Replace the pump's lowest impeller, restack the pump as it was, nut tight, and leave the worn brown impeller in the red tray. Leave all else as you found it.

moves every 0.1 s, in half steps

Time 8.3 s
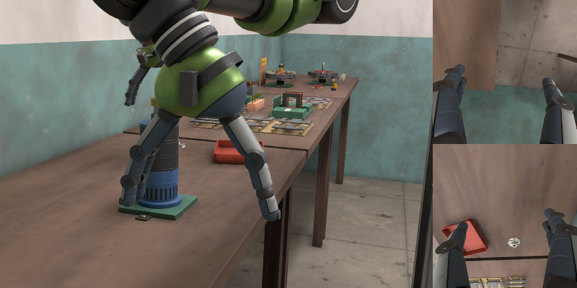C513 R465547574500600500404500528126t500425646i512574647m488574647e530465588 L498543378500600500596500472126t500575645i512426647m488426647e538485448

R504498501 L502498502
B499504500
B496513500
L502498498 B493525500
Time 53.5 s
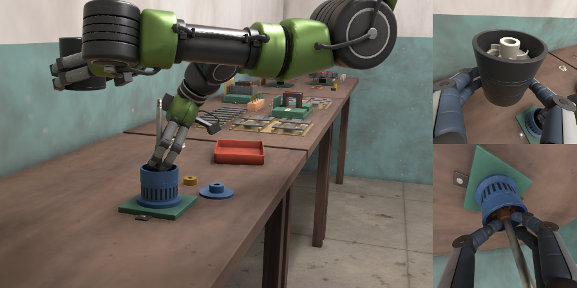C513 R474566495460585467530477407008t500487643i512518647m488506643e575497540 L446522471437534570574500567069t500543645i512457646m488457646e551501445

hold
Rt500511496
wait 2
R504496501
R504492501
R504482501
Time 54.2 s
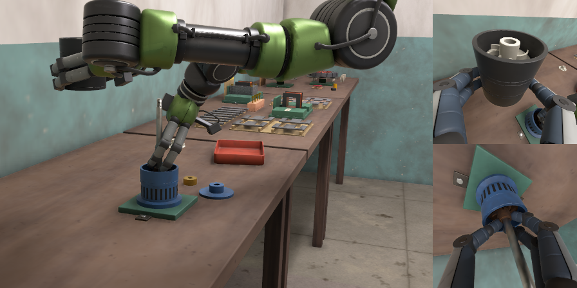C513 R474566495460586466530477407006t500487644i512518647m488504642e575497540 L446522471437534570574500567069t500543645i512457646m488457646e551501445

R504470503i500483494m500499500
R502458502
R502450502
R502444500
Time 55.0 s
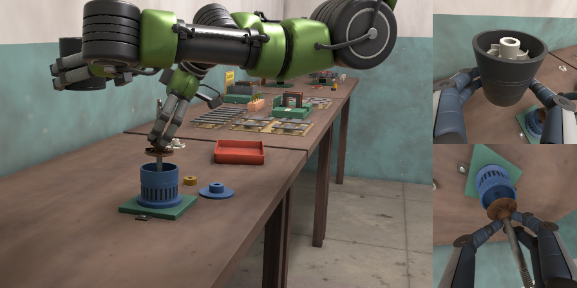C513 R474554495460586467530477407006t500488644i512518647m488503642e576498541 L446522471437534570574500567069t500543645i512457646m488457646e551501445

R504434503
R504434503
R504434503
R504434501t500511496i500481493
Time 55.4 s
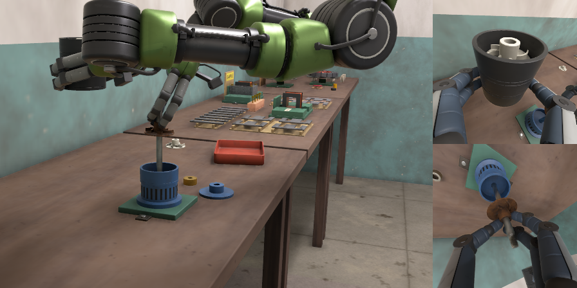C513 R474544495460586467530477407006t500488644i512518647m488503642e576498541 L446522471437534570574500567069t500543645i512457646m488457646e551501445

R504434501
R504434501
R504436501
R502438502
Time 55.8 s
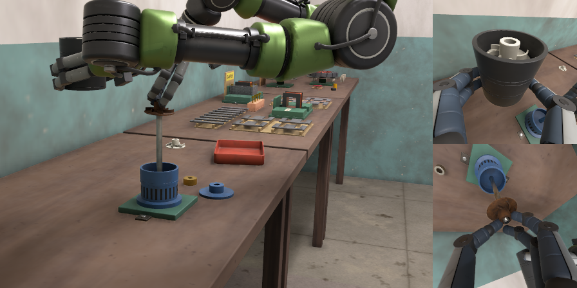C513 R474532495460585467530477407005t500488644i512518647m488503642e575497540 L446522471437534570574500567069t500543645i512457646m488457646e551501445

R502442502
R502450502
R504462501
R504478501t500510496i500482493
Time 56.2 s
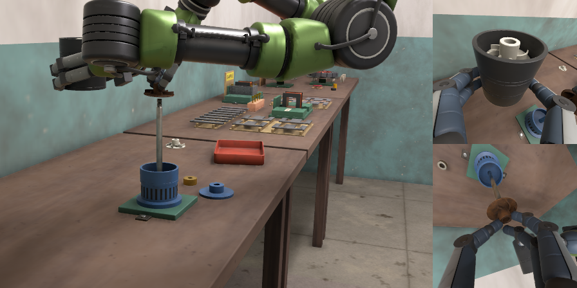C513 R474525495460585466530477407005t500488644i512518647m488503642e573496540 L446522471437534570574500567069t500543645i512457646m488457646e551501445

R504490501t500509496
Rm500501500
Rt500509497i500483494
hold
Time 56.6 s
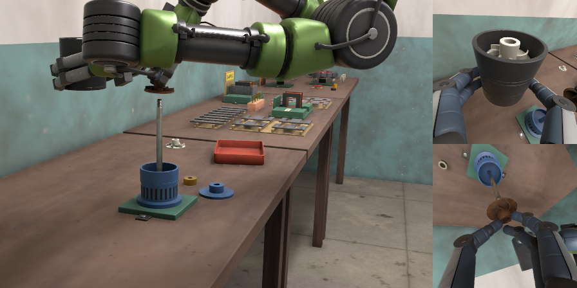C513 R474523495460585467530477407006t500488644i512518647m488503642e573496539 L446522471437534570574500567069t500543645i512457646m488457646e551501445

hold
R509498514t500510496i500482493m500499500
R516498532
R529500561500498500500
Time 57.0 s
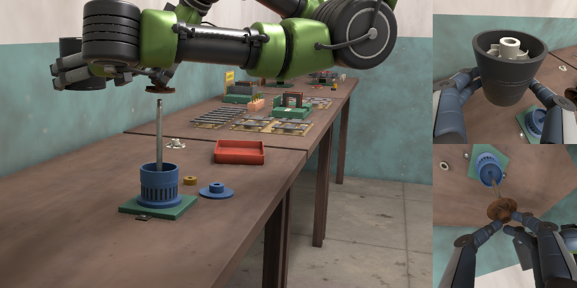C513 R474523496460586467530477407006t500488644i512518647m488503642e574497540 L446522471437534570574500567069t500543645i512457646m488457646e551501445

R540502587
R550510608500496500500t500509497i500483494m500501501
R556518619500496500500t500508497
R558528621500496500500
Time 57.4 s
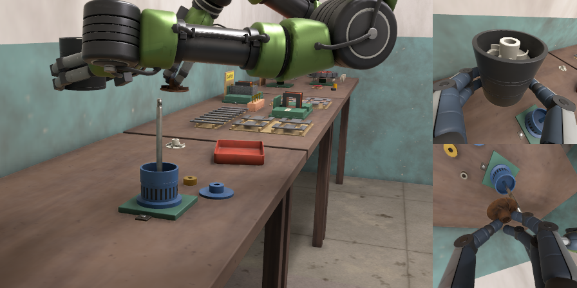C513 R481525511461586466531477408006t500488645i512518647m488503643e583501548 L446522471437534570574500567069t500543645i512457646m488457646e551501445

R558538621498496500500i500485495m500501500
R558546621500494500500t500507497i500486495m500502500
R558550621t500506498
R558552621500496500500i500485495
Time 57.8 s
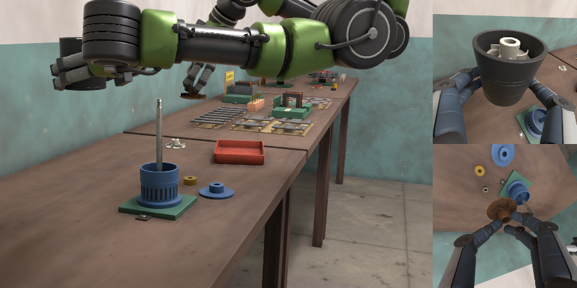C513 R490532530462585464534477409007t500487645i512518647m488505643e597504556 L446522471437534570574500567069t500543645i512457646m488457646e551501445

R558554621500496500500t500507497i500484494
R558554621500496500500t500508497m500499500
R558554621500496498500
R556552621500496500500
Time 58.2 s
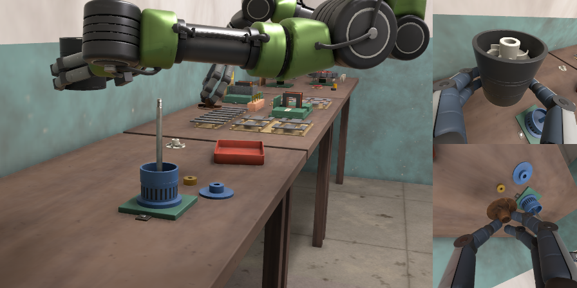C513 R498540549464586463536476410007t500487645i512518647m488505643e610504559 L446522471437534570574500567069t500543645i512457646m488457646e551501445

R556552619500496500500
R556554619500496500500
R558554619500496500500
R558554621500496500500
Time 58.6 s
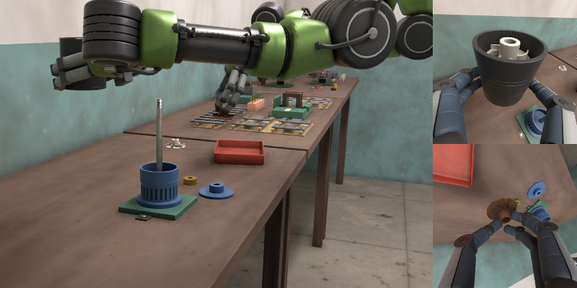C513 R506549568465585461538475411007t500487645i512518647m488504643e617503556 L446522471437534570574500567069t500543645i512457646m488457646e551501445

R558554621500496500500
R554554619500496500500
R553556614
R546562599502496500500
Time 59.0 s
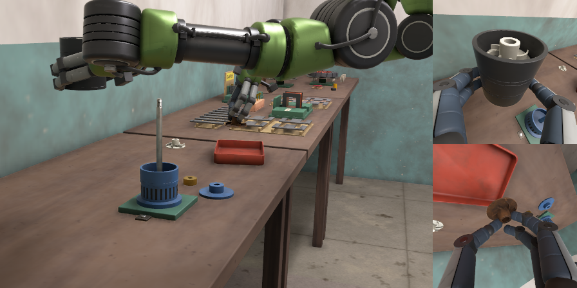C513 R514556584466585460540475412007t500487645i512518647m488504643e617503552 L446522471437534570574500567069t500543645i512457646m488457646e551501445

R539568581
R528578554
R518584534
R511582516500500498500
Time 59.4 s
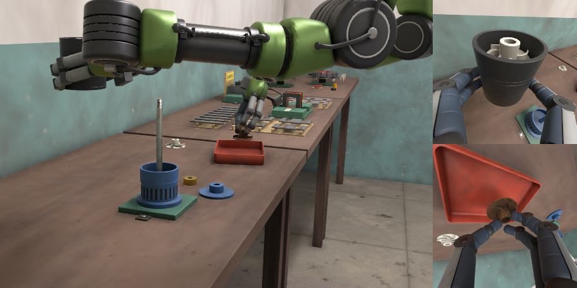C513 R520569597467585460542475413007t500487645i512518647m488504643e614504552 L446522472437534570574500567069t500543645i512457646m488457646e551501445

R507572507
R504552503
R502534500t500505498i500489496m500501500
R502516498t500502499i500496499
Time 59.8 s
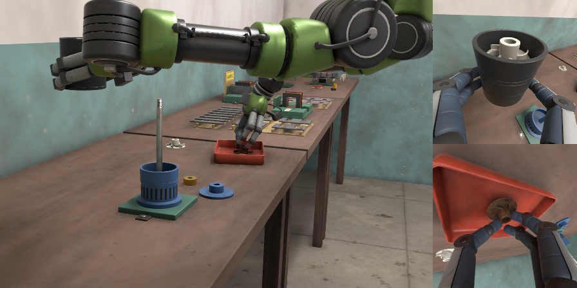C513 R520579598467585460541474413007t500487645i512518647m488504643e612504554 L446522472437534570574500567069t500543645i512457646m488457646e551501445

R505504497t500499500i500501500
Rt500498500i500502500m500502500
R504498499t500497500i500503500m500503500
Rt500496500i500504500m500505501
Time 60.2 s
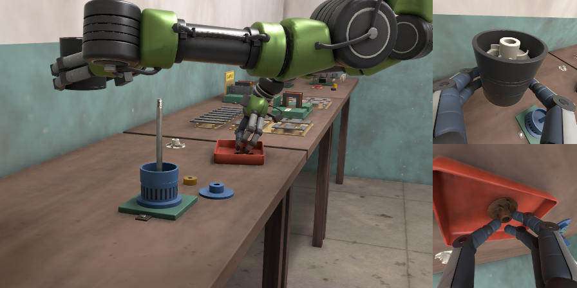C513 R520579597467586460541475413011t500485645i512520648m488506643e612504554 L446522472437534570574500567069t500543645i512457646m488457646e551501445

Rt500495500i500503499m500510502
Ri500500499m500510502
Ri500498499m500509502
R502498500m500506502
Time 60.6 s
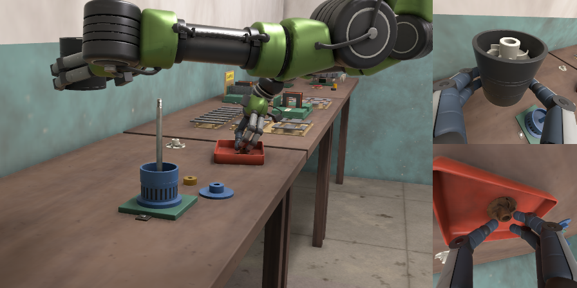C513 R520579597467586460541475413021t500480645i512522647m488515645e612504554 L446522472437534570574500567069t500543645i512457646m488457646e551501445

R502488500i500498500
R502476500m500502501
R502454500
R500436502500502502500t500497501i500501500m500503500
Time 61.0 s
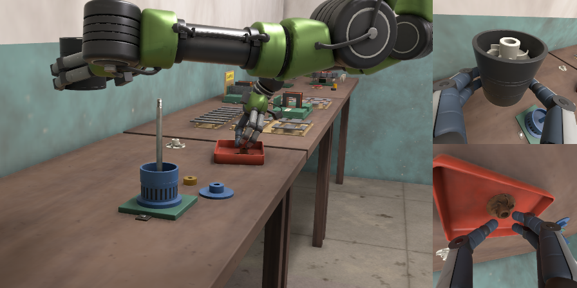C513 R520577597467586460541475412023t500480645i512520647m488519647e612504553 L446522472437534570574500567069t500543645i512457646m488457646e551501445

R490432508500510502500
R477442516500518500500
R458464526502530500500t500499500i500501500
R444484536502538500500
